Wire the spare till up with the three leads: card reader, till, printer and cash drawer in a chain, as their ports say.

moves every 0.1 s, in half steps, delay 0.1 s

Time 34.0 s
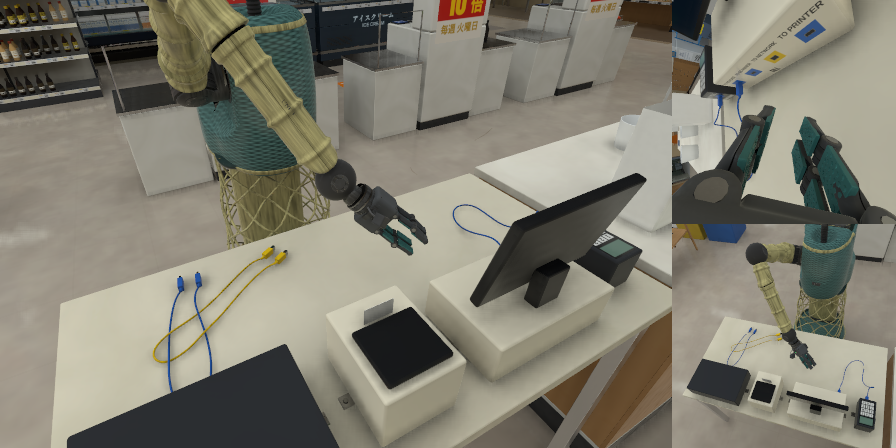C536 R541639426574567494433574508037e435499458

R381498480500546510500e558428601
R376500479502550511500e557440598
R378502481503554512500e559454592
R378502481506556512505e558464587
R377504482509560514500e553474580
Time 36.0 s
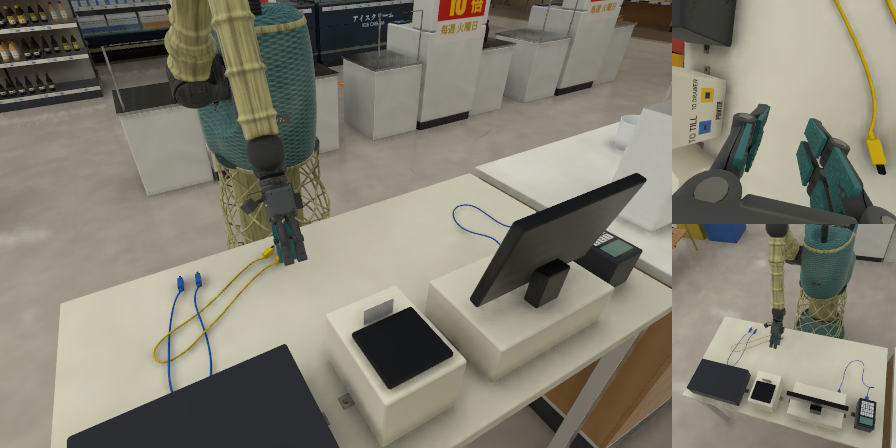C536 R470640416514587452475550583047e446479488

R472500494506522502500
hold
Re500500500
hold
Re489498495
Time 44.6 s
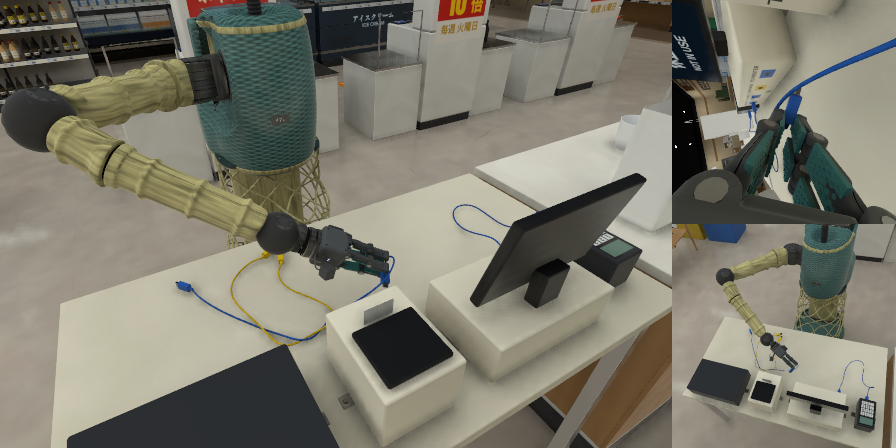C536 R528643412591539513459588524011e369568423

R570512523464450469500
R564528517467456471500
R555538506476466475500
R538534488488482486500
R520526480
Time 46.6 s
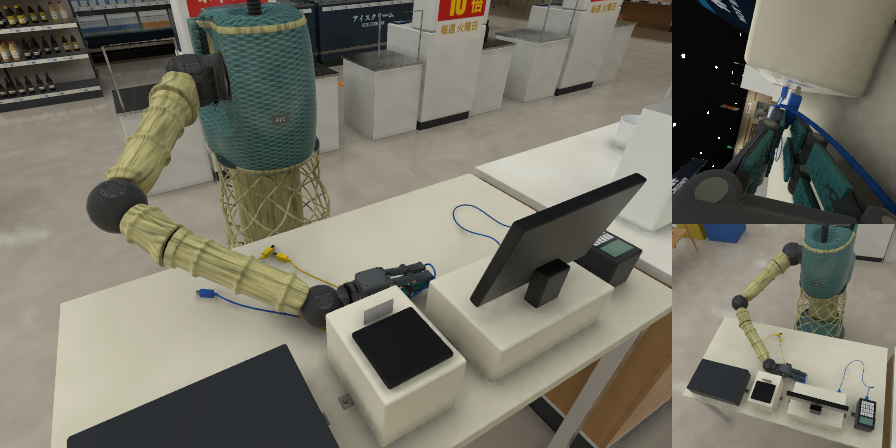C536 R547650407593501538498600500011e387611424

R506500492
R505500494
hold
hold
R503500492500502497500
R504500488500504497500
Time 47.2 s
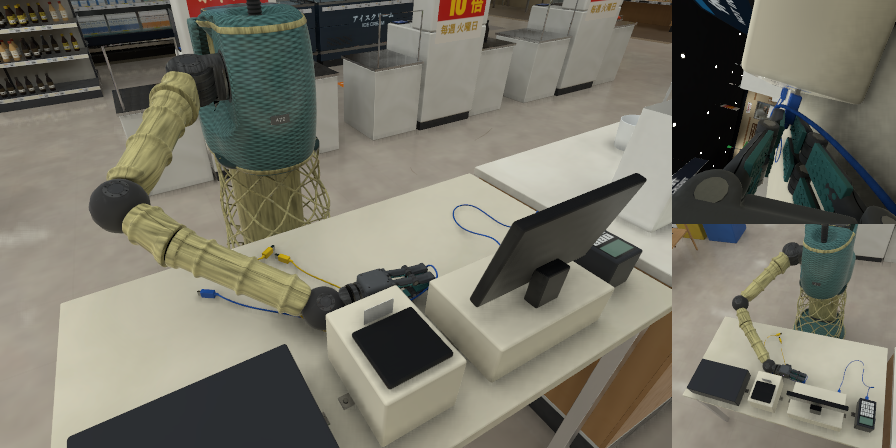C536 R548650407593501538499600500011e388611424

R505500484
R504500481501504498500
R505500479
R505500479498504499500
R505500479
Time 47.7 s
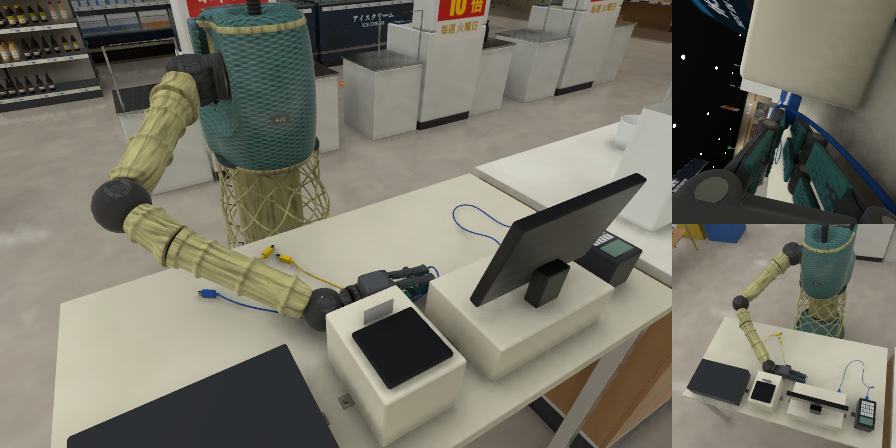C536 R548650405593502538498600500011e389610424

hold
hold
R501500491
R497500500
R496500502
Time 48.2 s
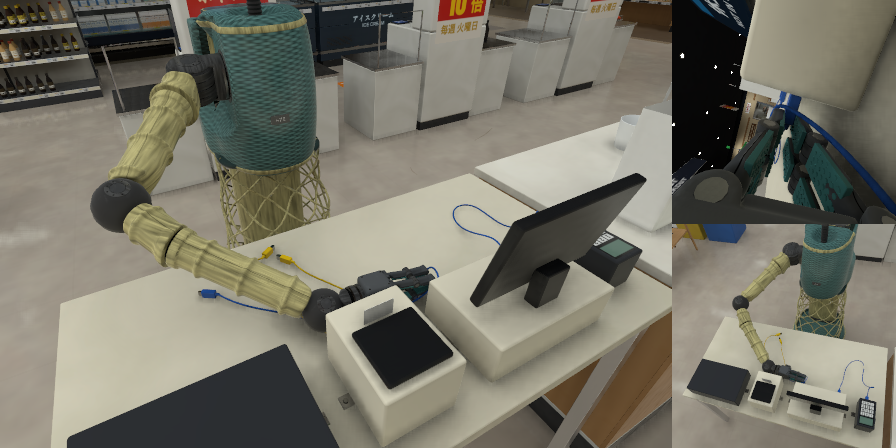C536 R548650405593502537498600500011e388610424

hold
hold
R500498500500500500500
hold
hold
hold
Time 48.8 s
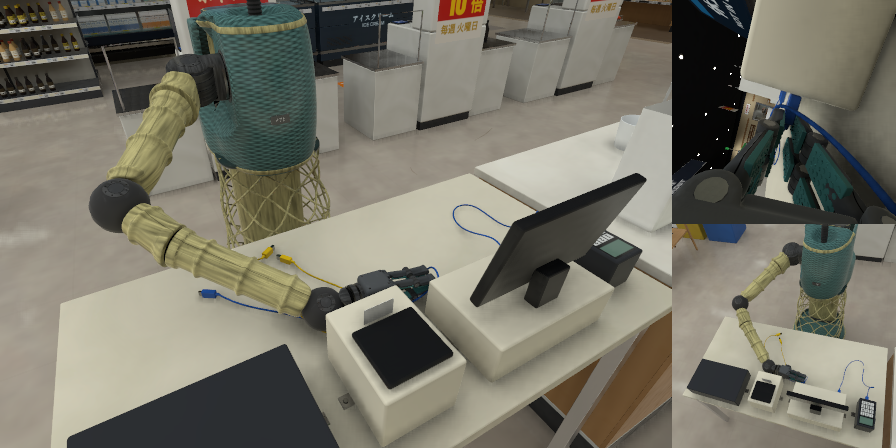C536 R548650405593502537498600500011e388610424

R499500502498500499517
hold
hold
hold
R493498500500502503500
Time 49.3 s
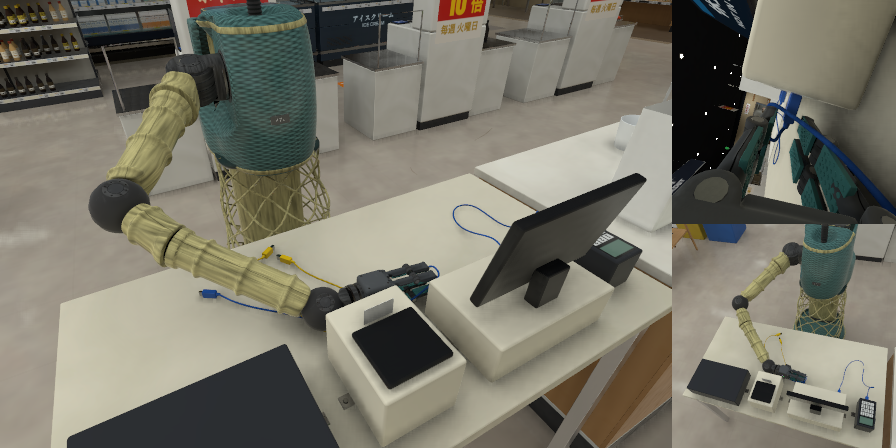C536 R548650405593502537498600499028e387610424

R472496494499504509500
R456492493493502520500
R456484495487500535500e468400486
R467478498483498544500e485378487
R470474503483500547500e494364491
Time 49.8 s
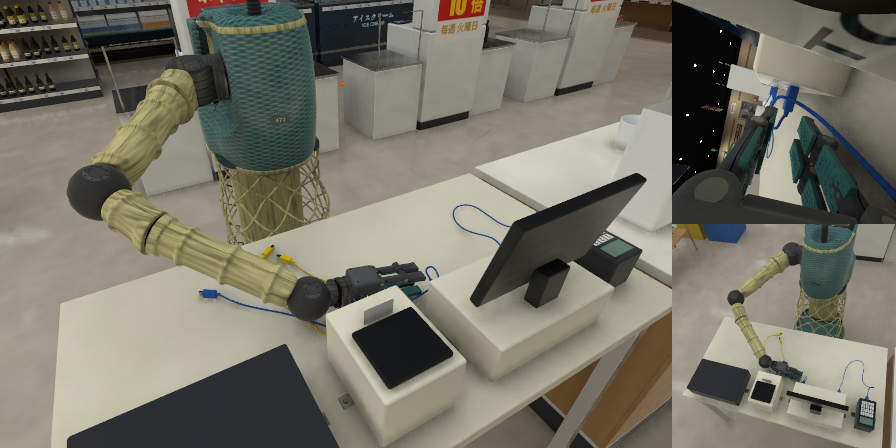C536 R539648404591522534479598493028e380591421

R471468509485504544500e501356498
R472462512485506541500e511352505
R466466513489512536505e502362514
R441472506500534517500
R413480504510556497508
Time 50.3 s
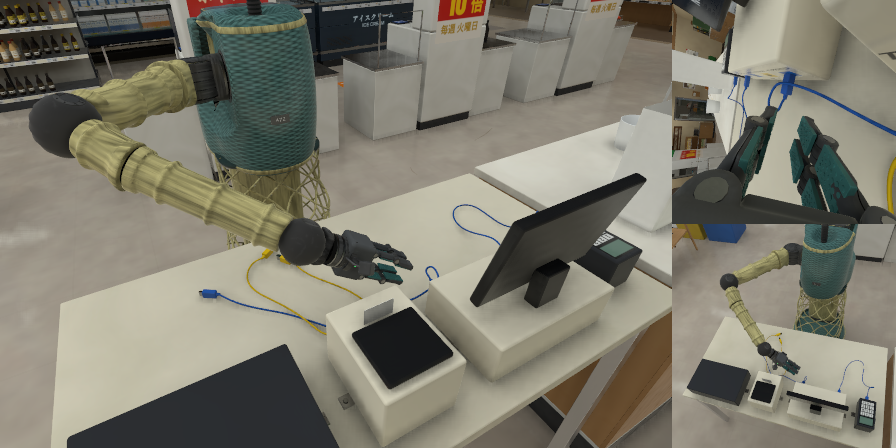C536 R530640406580556522446583486033e375557424

R398488500513568489500
R402492498513570489503
R411494500515570493500
R408496497518568499504
R405500495521566505500
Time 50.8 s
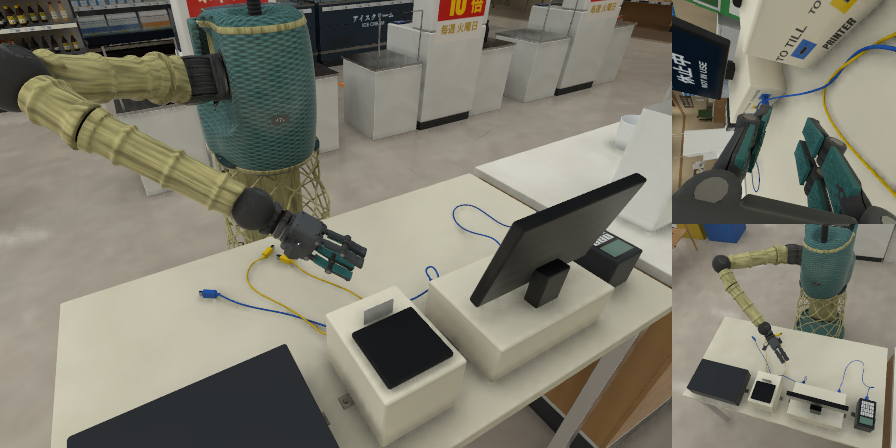C536 R504637406583550475458586530043e356539433

R405502495525564510503
R409504496525562516500
R411504497528558520504
R414504497532554524500
R416506496534550525503
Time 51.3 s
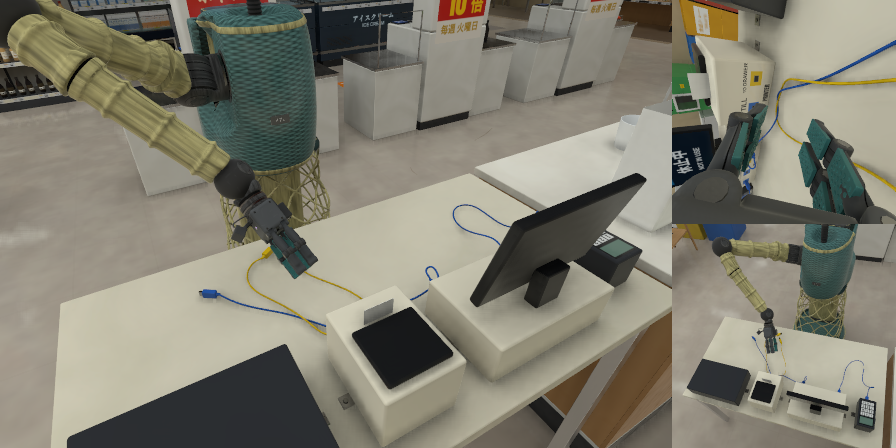C536 R477638405553567449477570568052e364511445

R428504497532540524500
R442504498529530521500e607400563
R448502497528526520504e608420559
R460504498523520516500e607436550
R477502498517512510500e601452544
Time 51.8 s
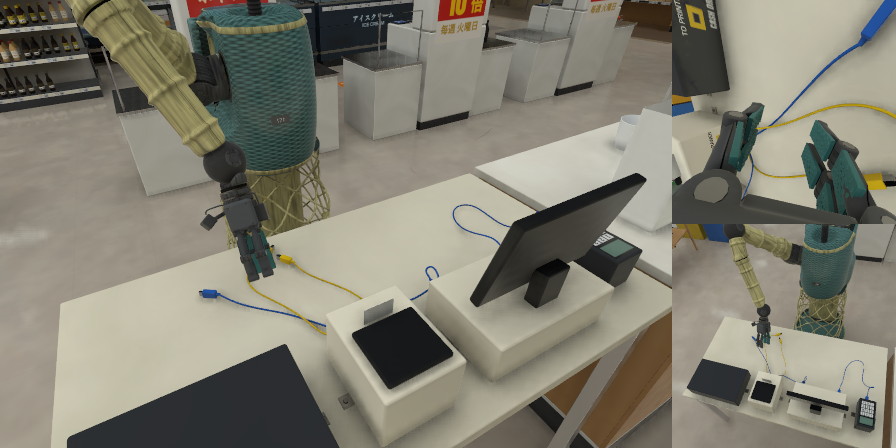C536 R458639404523588457493545589059e387487460

R483502500516508509500e596462538
R483502500513508509500e586472535
R482498494510508507500e534490515
R480500498511508508500e474508491
R476502500514510508500e443516476
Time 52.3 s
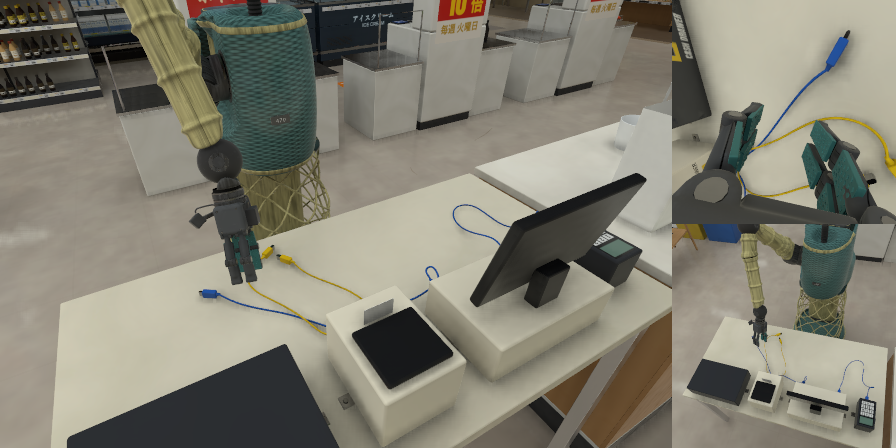C536 R452639404513593467497534594059e399482466

R473504500516510509504e434524472
R456504500527514514500e415538463
R436506500541518522505e402556454
R434506499540516519500e420556457
R451506499532512514500e451542469
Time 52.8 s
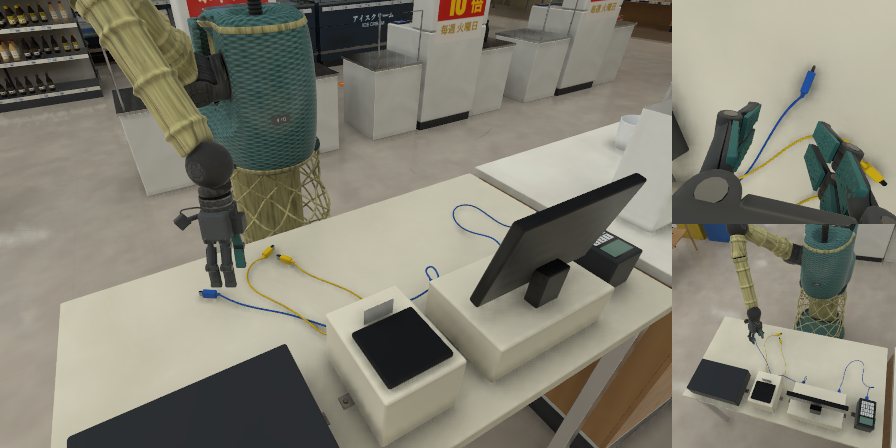C536 R440640404497600491507509599064e378493456

R479500502519506509500e479524482
R496498502
hold
hold
hold
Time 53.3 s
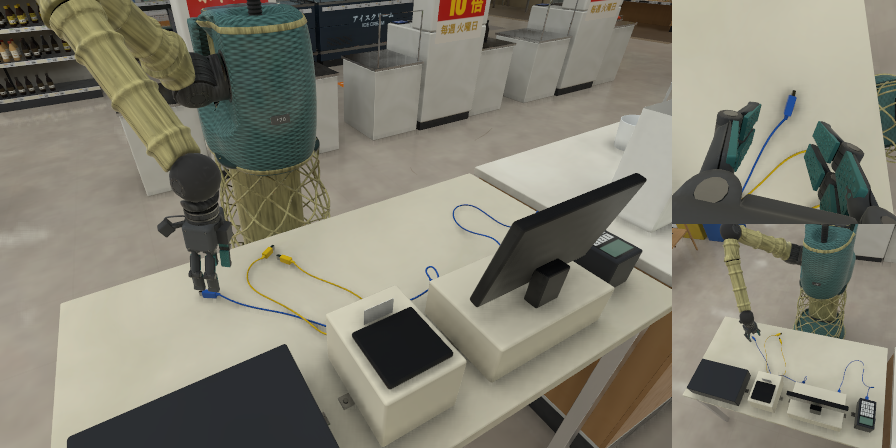C536 R435640404492600503510498599064e375496454

hold
hold
R501500498
hold
hold
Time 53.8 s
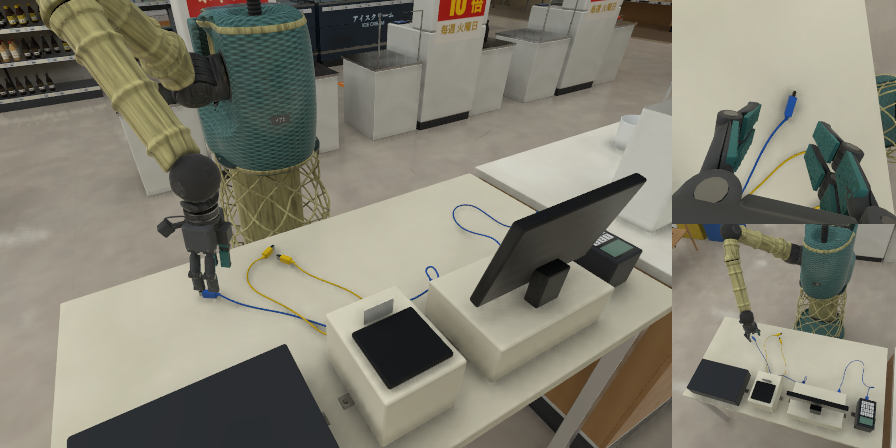C536 R435641403492600503510498599064e375496453

hold
R505520504500500500482
R508542506499498502470
R506554505
R505552504500498500500
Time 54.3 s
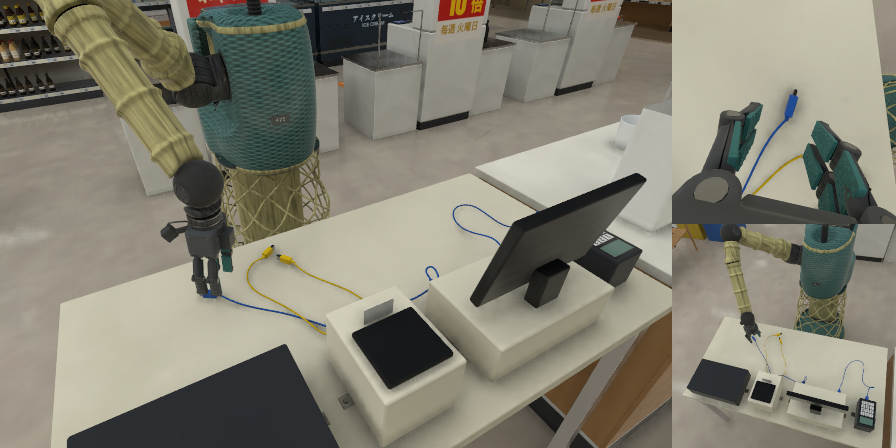C536 R436647404491600502510498600041e379499450

R500544503e521520481
R499532502500500500484
R501516506
R501504508
R501498506
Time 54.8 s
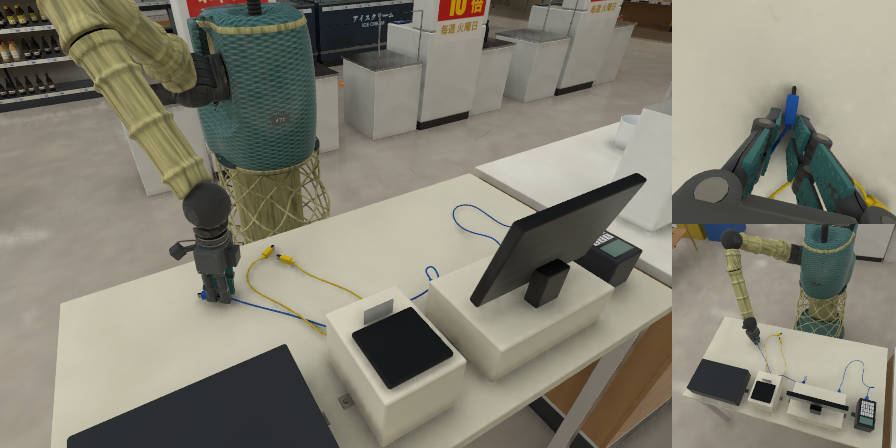C536 R436656405491600503509498600018e383502447

hold
R502500501500500500482
hold
hold
hold
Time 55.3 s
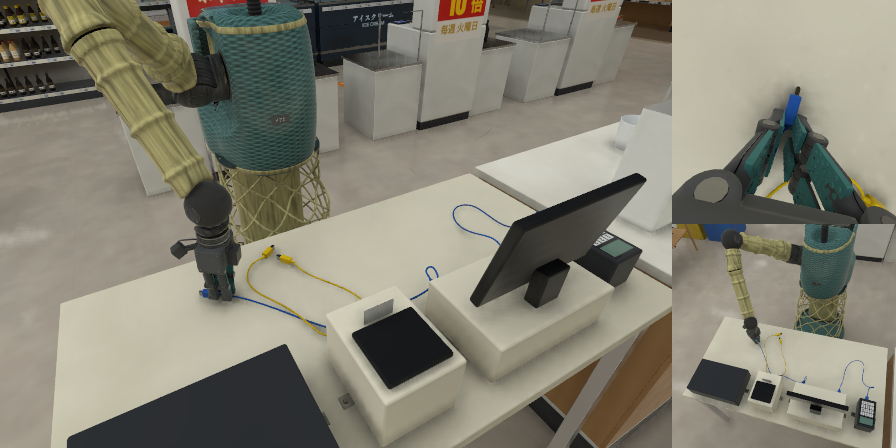C536 R437656405491600503509498600011e383502447

hold
hold
R500474500500498500500
R503452500497494500500
R510450500490472500500
R520464500481448499500e504464528
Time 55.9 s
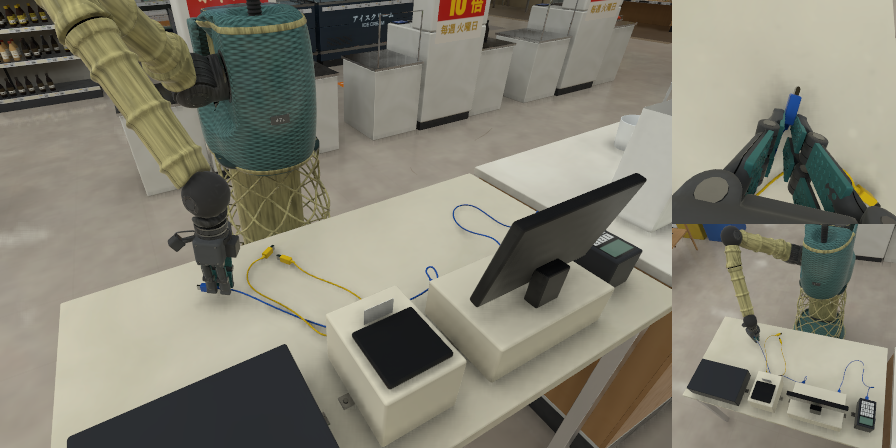C536 R437648405491600498500502600011e380498451

R527480497476436495500e510466527
R528490498476432492500e508474523
R531494498477432488500e499482519
R536496499476432485500e491488513
R540496499477432481500e481496506
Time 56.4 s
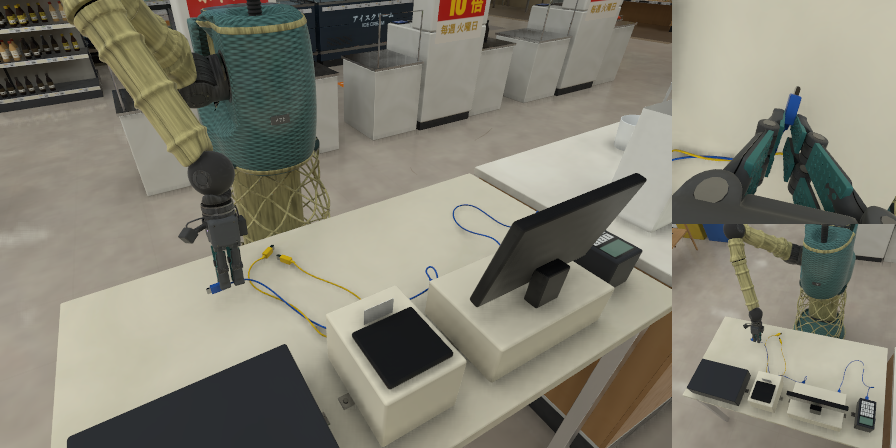C536 R446645404508596475442525578011e381492456

R543496499479432478500e467506498
R548496498483434473500
R552498496485434469500
R559498494487436466500e491524481
R566498494490438463500e513526475
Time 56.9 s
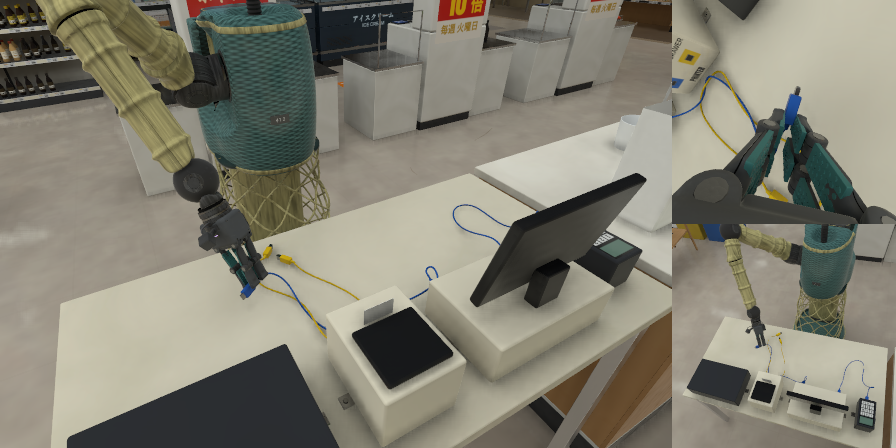C536 R459644404549584477419553526011e375496454

R575498495495438459500e517544460
R582500493499442454500e512566447
R591502490504446451500e514588433
R605502488508450449500
R614504486512458449500
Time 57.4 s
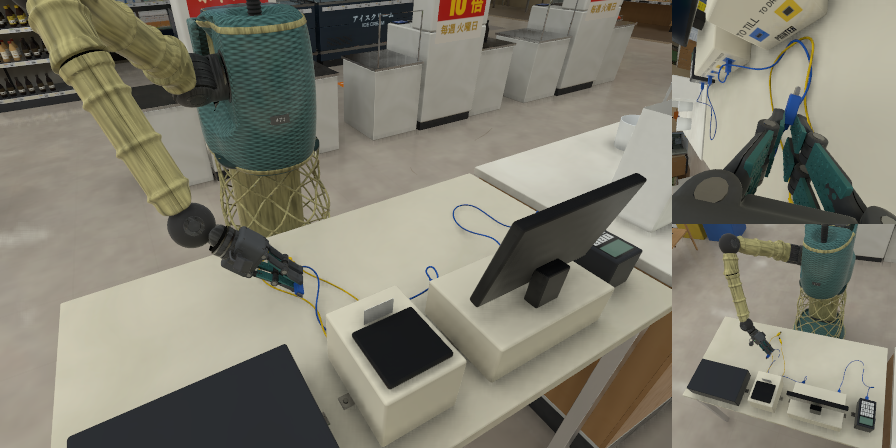C536 R484644402582556513445583487011e382514439

R615508485515470452500
R601516480515480459500e541630441
R585528475512490467500e546616454
R557532472508498479500
R531528471
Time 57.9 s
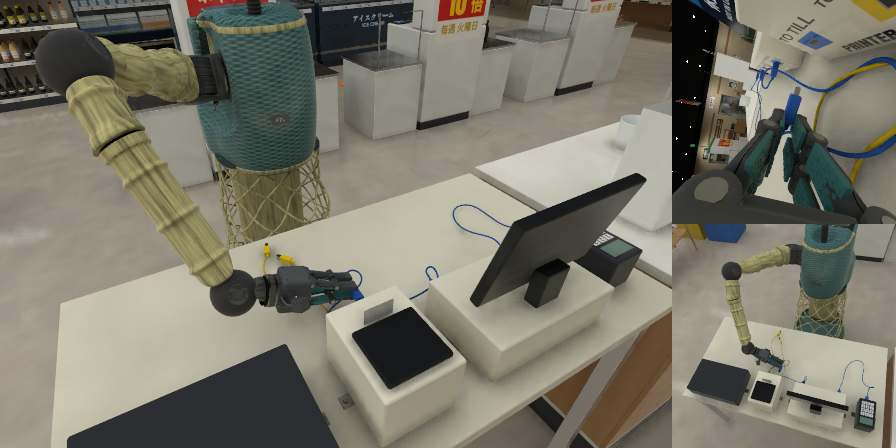C536 R508650397591525534477597490011e393544426

R514516478
hold
hold
hold
R501496491504500491500
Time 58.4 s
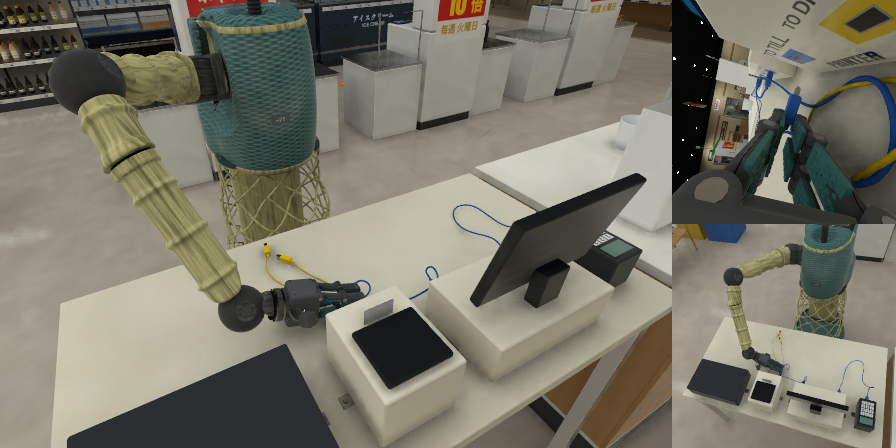C536 R510652394591524533478597491011e395547425

R503494485507500483500
R505494484510502480500
R505494484511502481500
R505494486509502484500
R504496491505502486500
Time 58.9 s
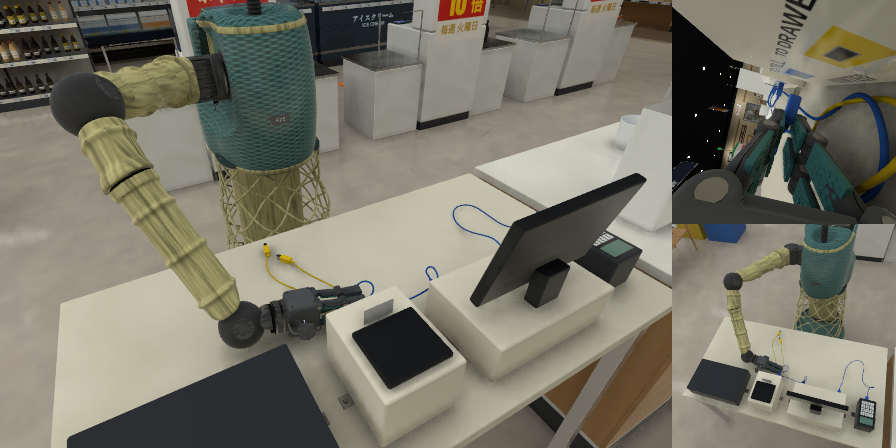C536 R511650390594507534493600499011e393558422

R506496492
R506498495502500497500
R509496494
R509498494
R507500493
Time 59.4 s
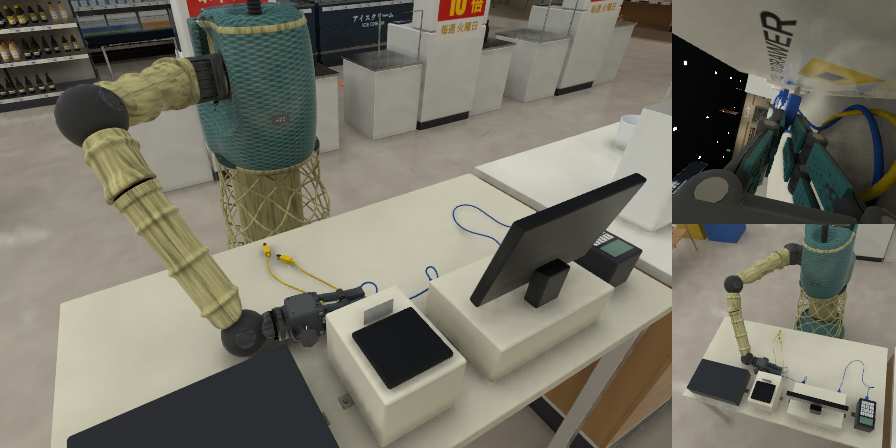C536 R512650388594502534497600501011e394561422

R506500492
hold
R505498494
hold
hold
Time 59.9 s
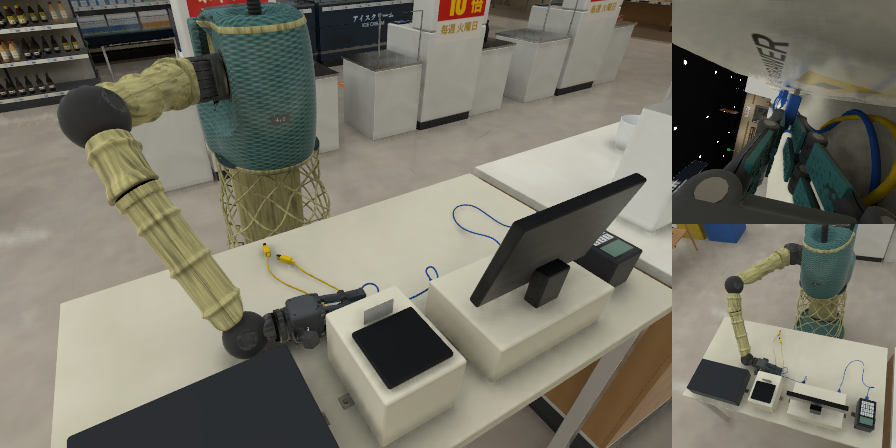C536 R513650388594502534497600501011e394562422

R501500491
R502500487
R503500482
R504500481
R506500477
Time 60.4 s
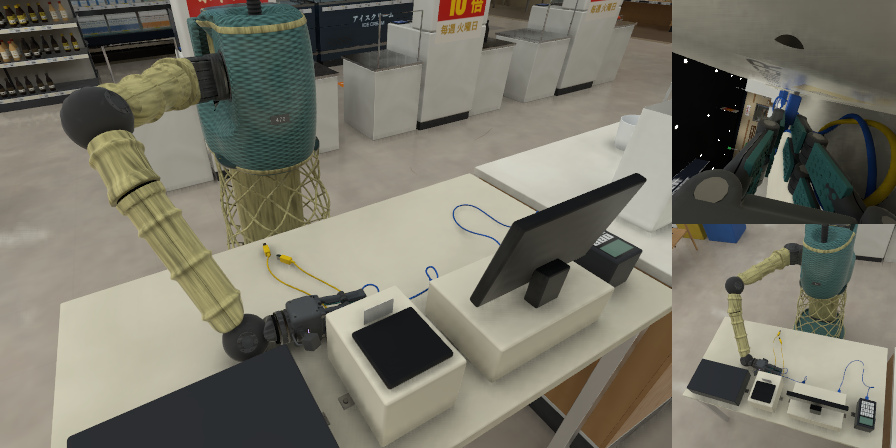C536 R513650386594502535497600501011e396563421

R507500480
hold
hold
R501498491
R497498500
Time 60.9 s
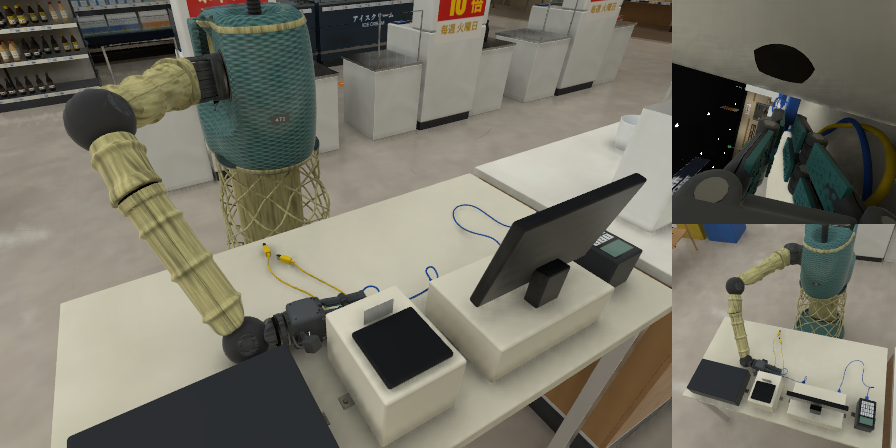C536 R513650386593502536497600500011e396563421

R496498502
hold
hold
R500498500500500500500
hold
hold
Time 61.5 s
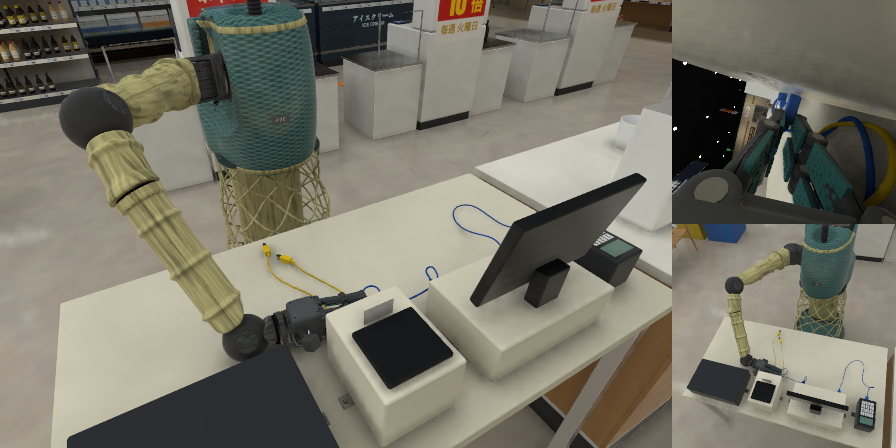C536 R513650386594503535497600501011e395562421

hold
R500498500500500500500
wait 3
R500500500500500500518
hold
hold
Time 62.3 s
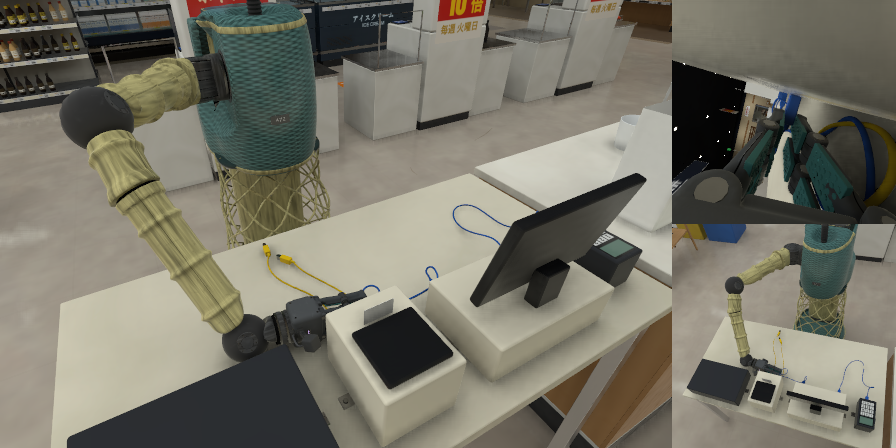C536 R513650386594503535497600501027e395562421

R500500503
R496498502499502502500
R478496496494502508500
R459492492490500520500
R452482495485500541500e467412518
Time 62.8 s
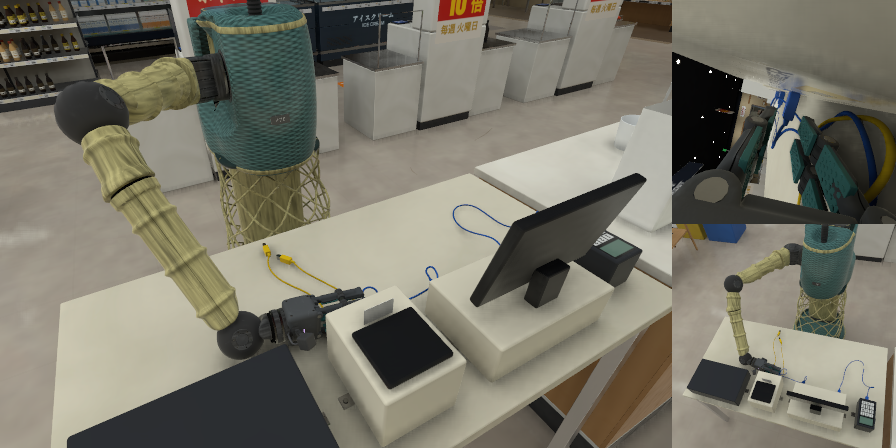C536 R508649385594511534489599498029e392556422

R457472501480500558500e466384530
R463458510477500562500e484364543
R468450521477504562504e504354555
R466458540485524551500e494358562
R465470559491546536508e473376564
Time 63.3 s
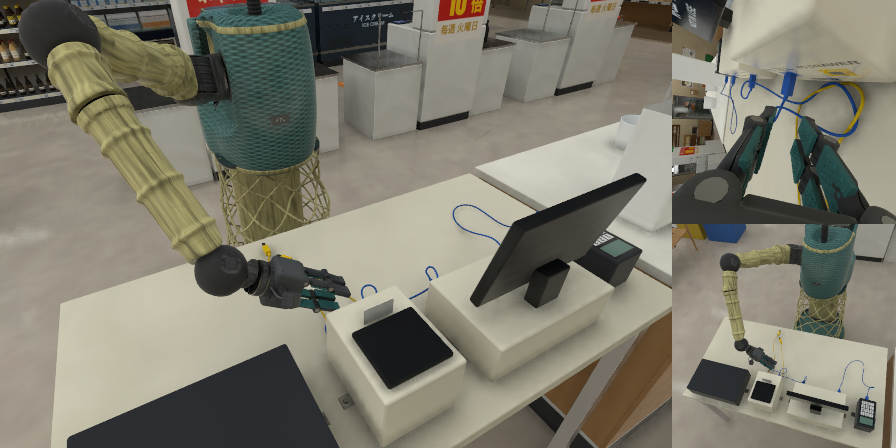C536 R498639390577560521441580486033e386522434

R462484566496560526500
R465494561498564520504
R469498556500566520500
R471500553504566522504
R474500550506566522500
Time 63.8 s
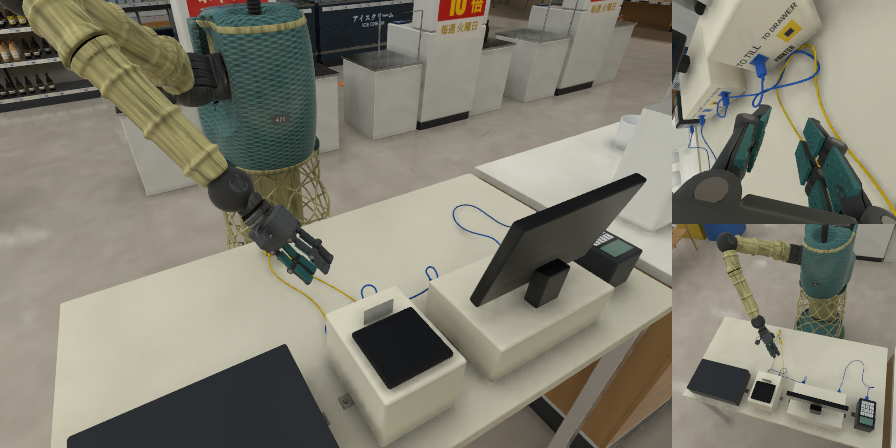C536 R488637406561576478429565526046e372508444

R476502547508566523503
R476502540512568524500
R480502538516568522504
R484504535518566520500e595452529
R484504533521566518503e586466525
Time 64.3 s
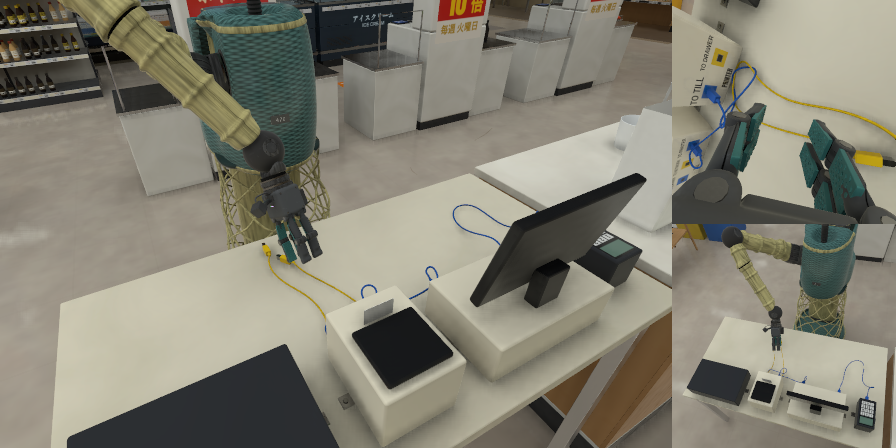C536 R481638418524589461449546573053e388497450

R484506528525566516500e568482515
R487506528527566514503e546498501
R490506525530568510500e525514489
R491508523531568505503e507522480
R493508520532566501500
